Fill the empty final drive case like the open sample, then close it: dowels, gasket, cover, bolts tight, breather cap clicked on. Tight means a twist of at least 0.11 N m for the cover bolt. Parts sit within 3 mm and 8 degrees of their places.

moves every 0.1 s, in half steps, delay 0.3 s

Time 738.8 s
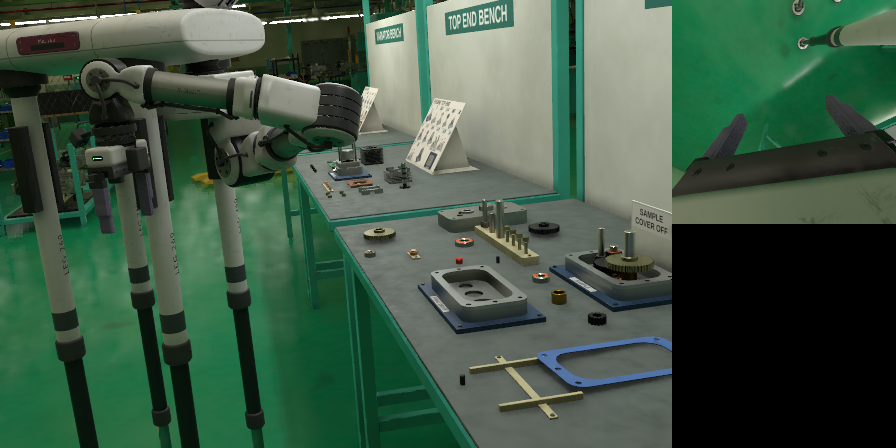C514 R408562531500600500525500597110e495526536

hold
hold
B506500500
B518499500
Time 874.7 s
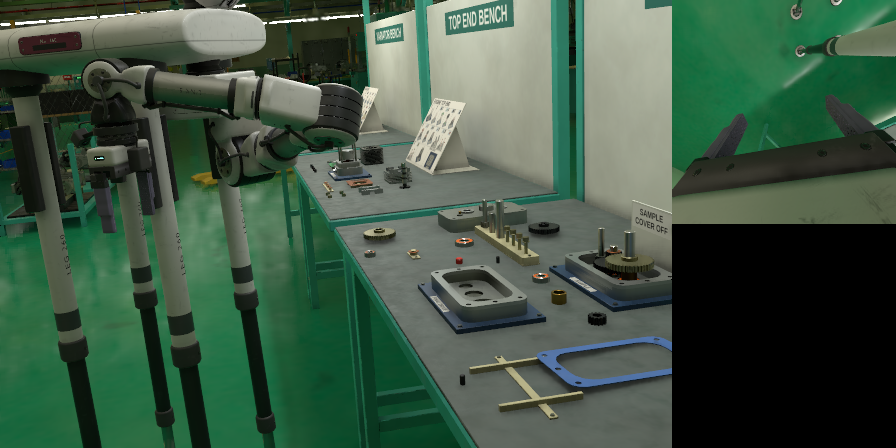C514 R408562532500600500525500597110e495526537

B509496500
B519492500
B523490500
B517493500
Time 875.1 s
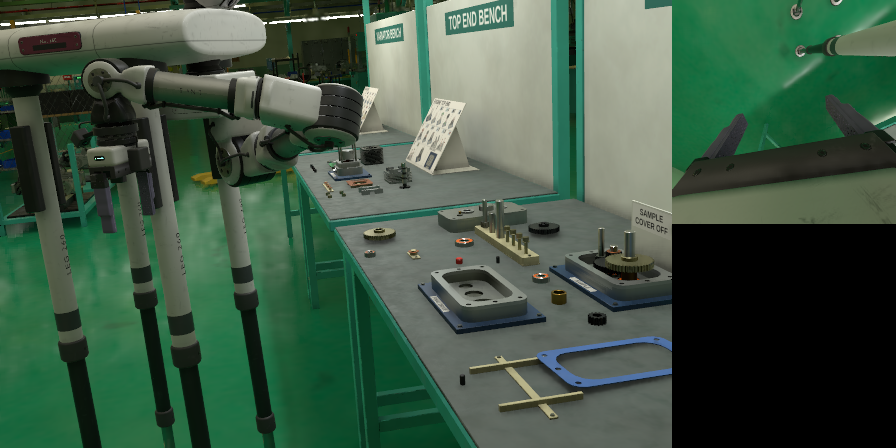C514 R408562531500600500525500597110e495526537

hold
hold
hold
hold
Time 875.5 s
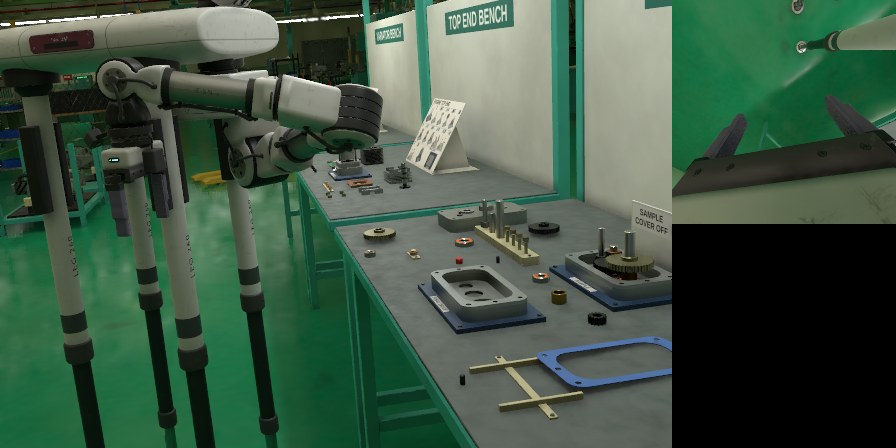C514 R416562525500600500525500597110e502526532

hold
hold
B499500500
B492503500
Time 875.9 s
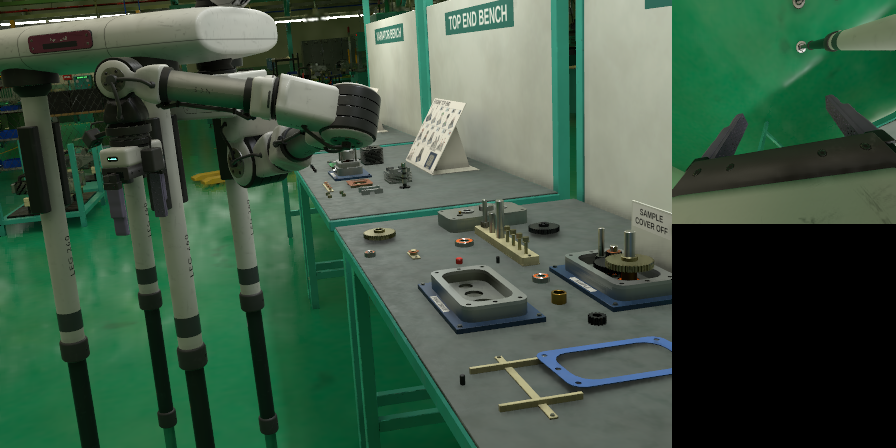C514 R415562526500600500525500597110e502526532

B482507500
B476510500
B480508500
hold
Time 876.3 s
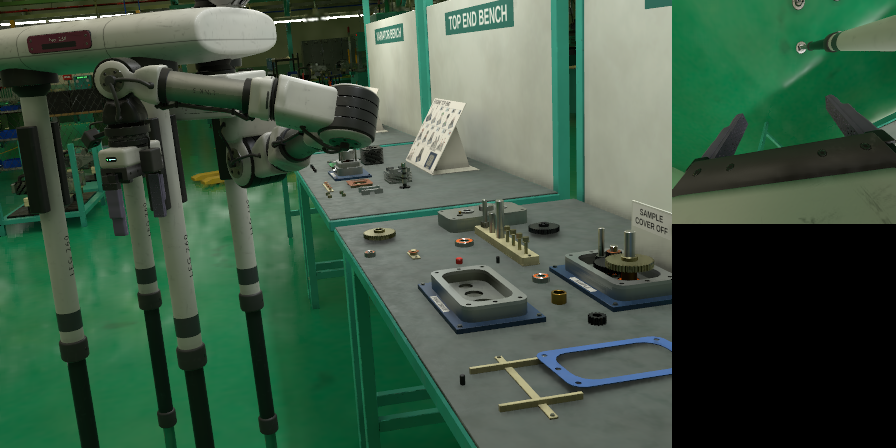C514 R412562528500600500525500597110e499526534

hold
hold
hold
hold
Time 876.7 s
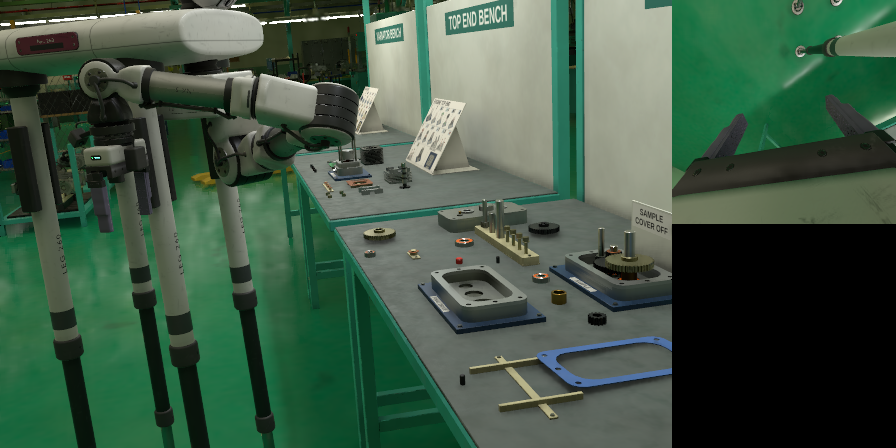C514 R407562532500600500525500597110e494526537

hold
hold
hold
hold
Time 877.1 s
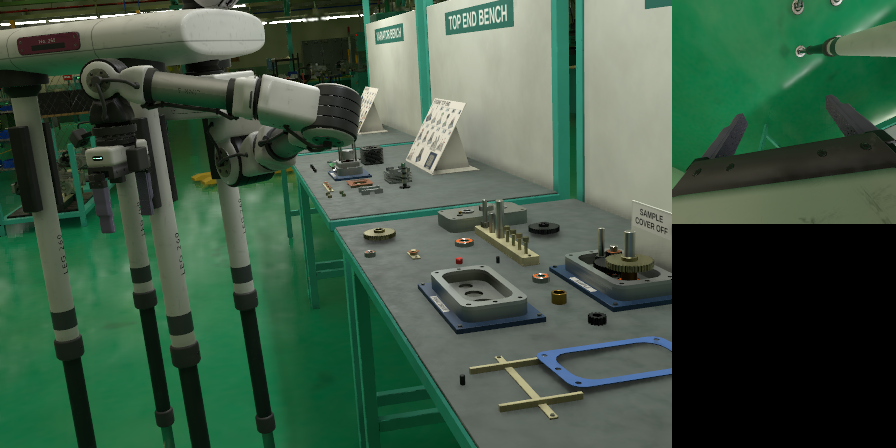C514 R407562532500600500525500597110e495526537

B506497500
B516492500
B522489500
B519491500
hold
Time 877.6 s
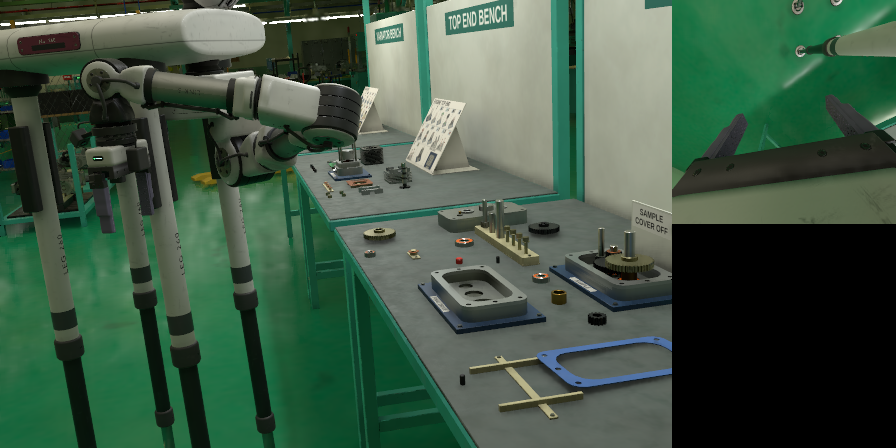C514 R408562531501600500525500597110e497526535

hold
hold
hold
hold
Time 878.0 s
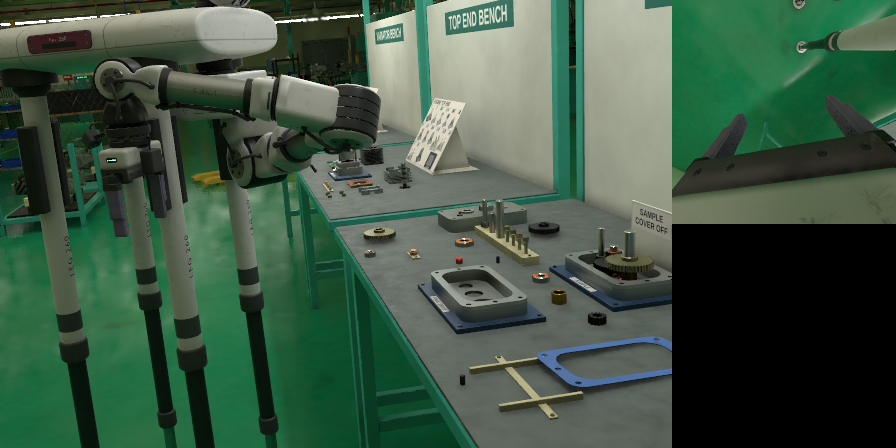C514 R415562525500600500525500597110e502526531

hold
hold
B498501500
B490505500
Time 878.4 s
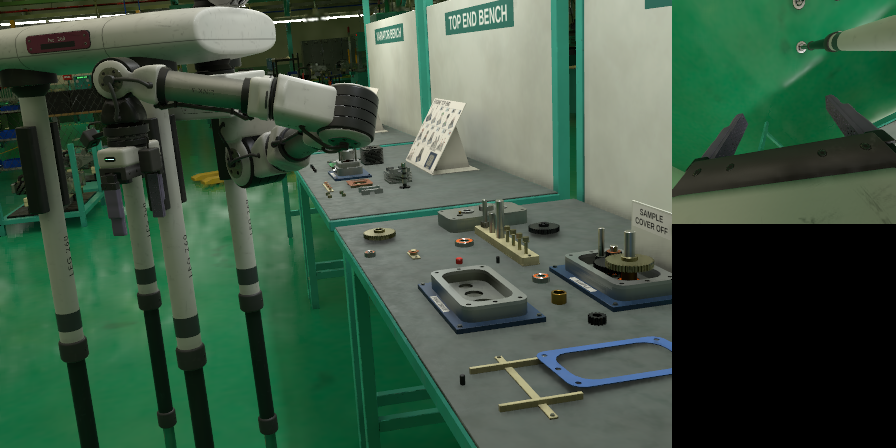C514 R414562526500600500525500597110e501526532

B482510500
B480510500
B488506500
hold
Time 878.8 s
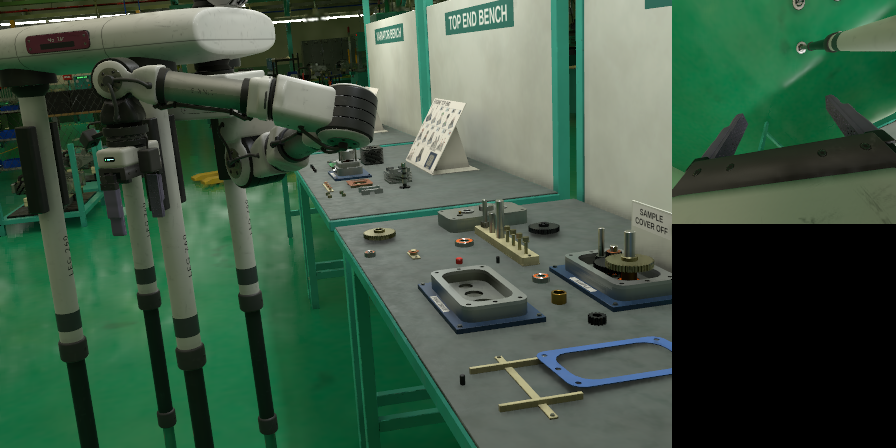C514 R413562527500600500525500597110e500526533

hold
hold
hold
hold
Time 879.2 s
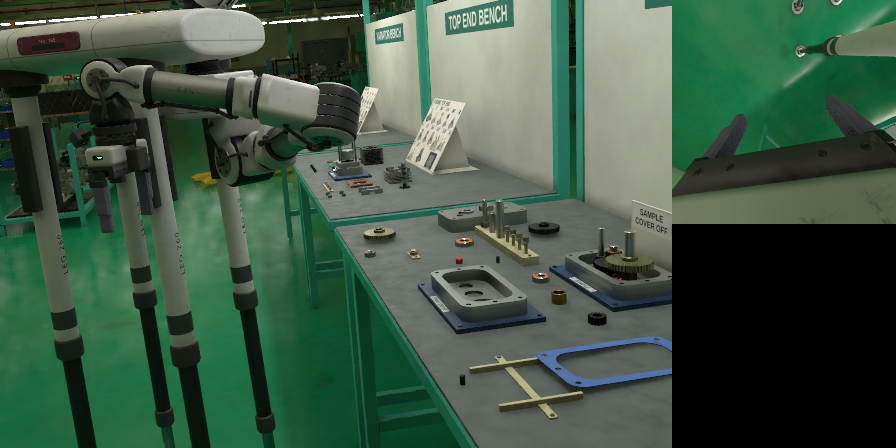C514 R408562532500600500525500597110e495526537

hold
hold
hold
B503499500
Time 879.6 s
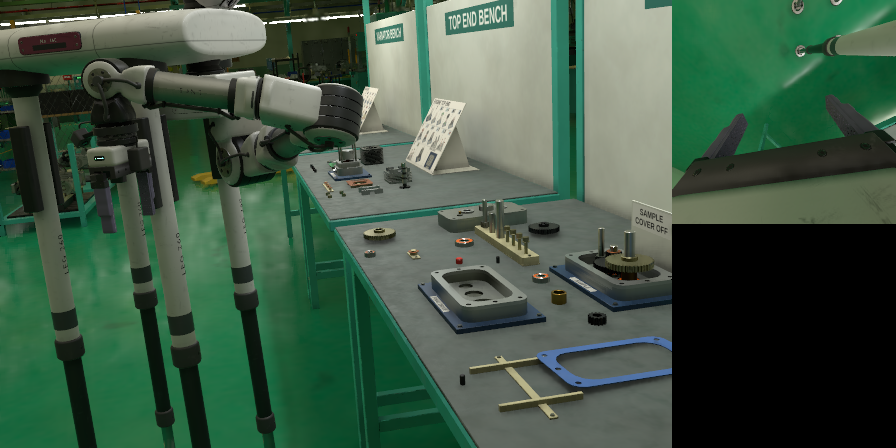C514 R408562531500600500525500597110e495526537

B512496500
B520492500
B520492500
B511495500
hold
